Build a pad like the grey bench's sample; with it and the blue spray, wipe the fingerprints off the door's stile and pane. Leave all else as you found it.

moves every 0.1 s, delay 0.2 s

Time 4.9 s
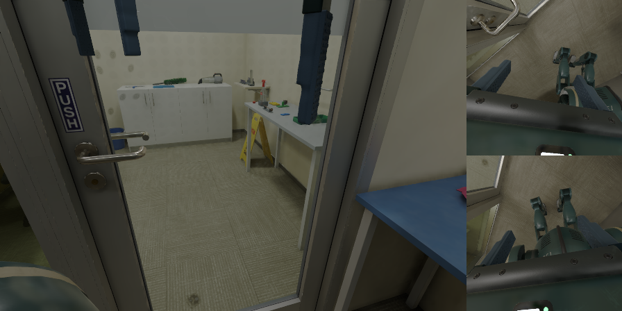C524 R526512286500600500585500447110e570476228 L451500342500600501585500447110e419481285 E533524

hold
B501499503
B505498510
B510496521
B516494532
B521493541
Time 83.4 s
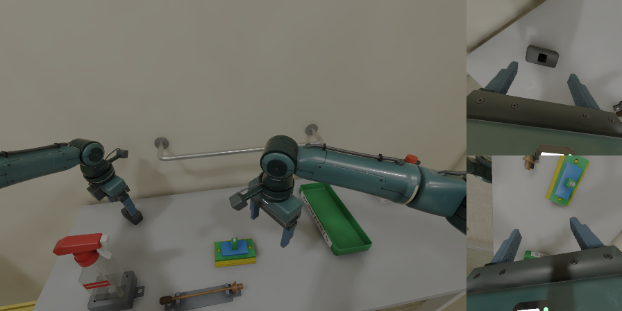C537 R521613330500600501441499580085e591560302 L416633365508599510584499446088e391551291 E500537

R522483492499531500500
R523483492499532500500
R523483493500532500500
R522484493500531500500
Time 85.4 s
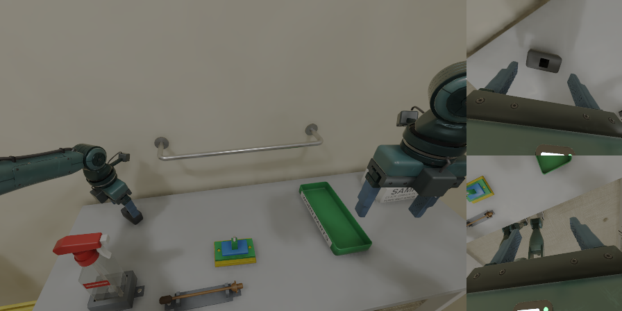C537 R567578315500600500600500500085e625546272 L416635365508599512584500445088e392552292 E500537

L502510504500501501500
L503521508499503501500
L503526507
L502523504
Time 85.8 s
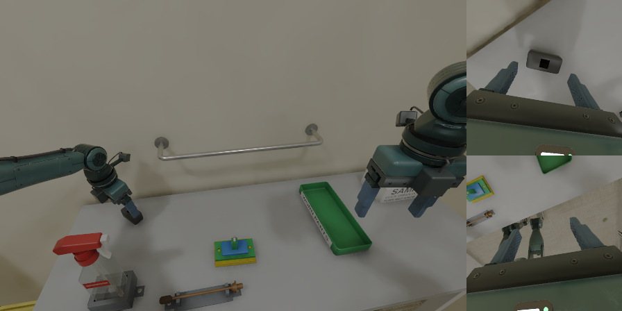C537 R567579315500600500600500501085e625546272 L416636366507599512583500445088e393553293 E500537

L501514501
L500504500501500500500
hold
L500500500500500500460
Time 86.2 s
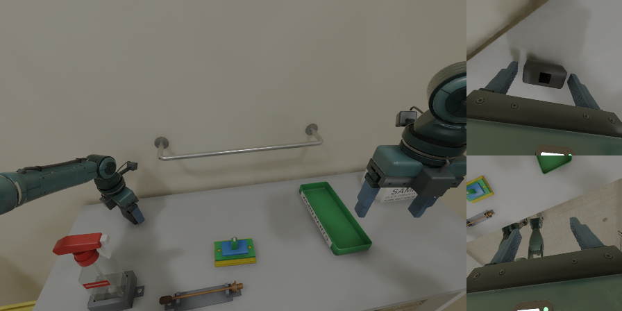C537 R567579315500600500600500501085e625546272 L417646368508599510582500443088e399560295 E500537

L500500500500500500460
L500500500500500500460
L500500500500500500460
L500500500500500500460
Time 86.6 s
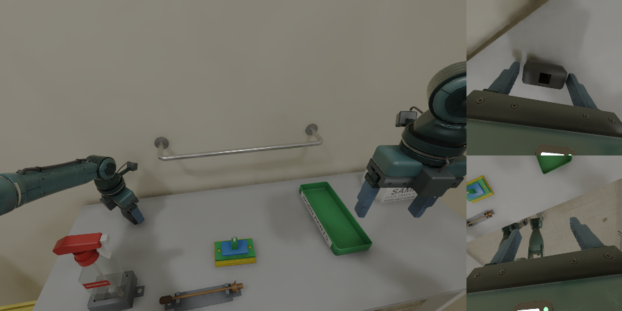C537 R566579315500600500600500501085e625546272 L417646368508599511582500443077e398560295 E500537

L500500500500500500490
L500500500500500500490
L500500500500500500490
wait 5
L500483498e493487499
L503466494500499500500
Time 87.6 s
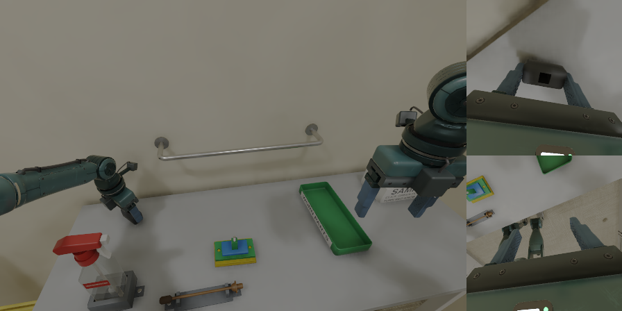C537 R566579315500600500600500501085e625546272 L417646368508599511582500443067e398559295 E500537

L511459486500493500500
L521463478499487500500
L533469477499485500500
L544475480499486500500e501482503
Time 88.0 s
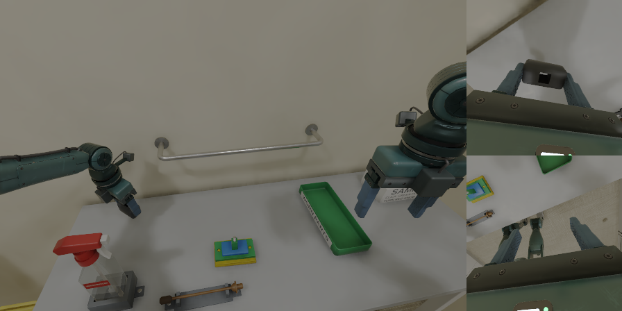C537 R567579315500600500600500501085e625546272 L421632364506599512586501449067e392552292 E500537

Re501499499 L550481484499487500500
L553484486499487500500
L554487488500488500500
L555490489500489500500
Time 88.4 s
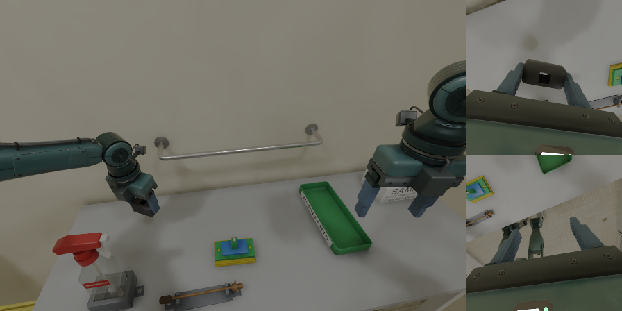C537 R567579315500600500600500501085e625546272 L440622355504599513595501468067e391543292 E500537

L556491490500489500500
L556493490500489500500
L556494490500489500500e538496519
L556496488499488500500e542497518
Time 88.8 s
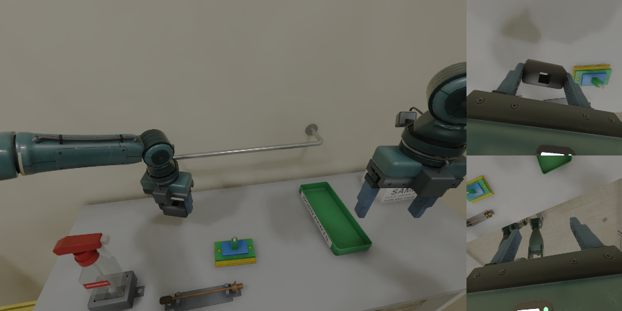C537 R567579315500600500600500501085e625546272 L464618351501599514599501485067e402541300 E500537

L555497486500488500500e542498515
L551501484500488500500
L540507486500490500500
L527512489500493499500
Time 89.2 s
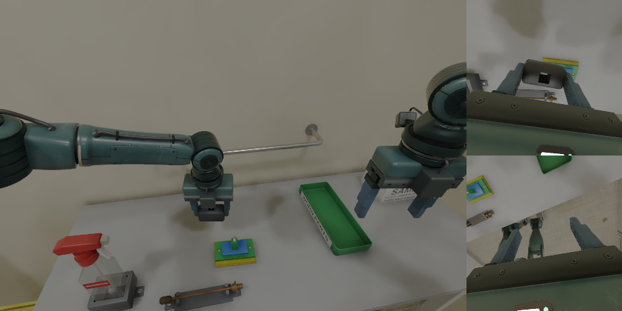C537 R566579315500600500600500501085e625546272 L488616345499599514600501502067e420541308 E500537

R500500500 L514509494
L505503498500499500500
L500500500
hold
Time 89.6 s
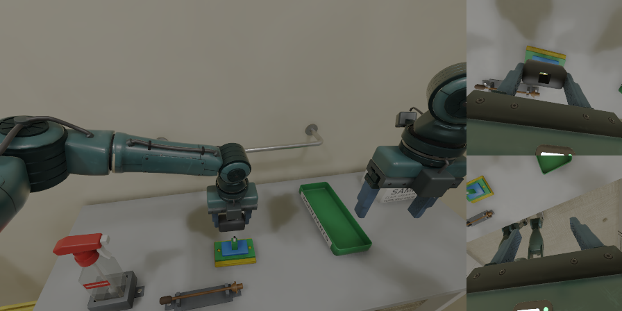C537 R567579315500600500600500501085e625546272 L499620341498599513599500511067e431544311 E500537

L500501500
L502505496501501499500
L504511491501502499500
L504514491501502499500
L503514495
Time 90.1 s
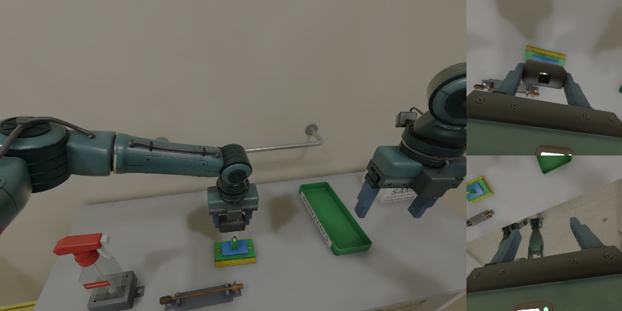C537 R567579315500600500600500501085e625546272 L499621340499599514599500511067e431544311 E500537

L502514497
L501513499
L500509500
hold
